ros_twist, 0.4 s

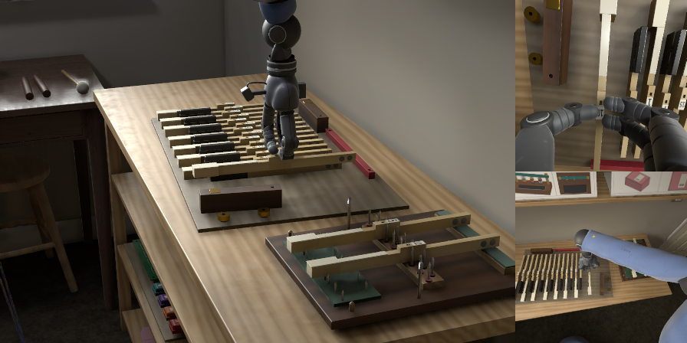R 771 -311 78, 0 0 -100, 9 100 0, 5, tips 0 -15 159, 15 12 160, -15 12 161. Base. Camera 174 -1884 714, 30 88 -37, 94 -33 -1

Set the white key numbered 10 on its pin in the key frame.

twist: {linear: {x: 0.042, y: -0.269, z: 0.062}, angular: {x: 0.00, y: 0.01, z: 0.06}}
gripper: {position: 0.000}
thumb: {thumb_x: 0.000, thumb_y: 0.000, thumb_z: 0.000}
index: {index_x: 0.000, index_y: 0.000, index_z: 0.000}
middle: {middle_x: 0.000, middle_y: 0.000, middle_z: 0.000}
cmd_vel: {linear: {x: 0.000, y: 0.000}, angular: {z: 0.000}}
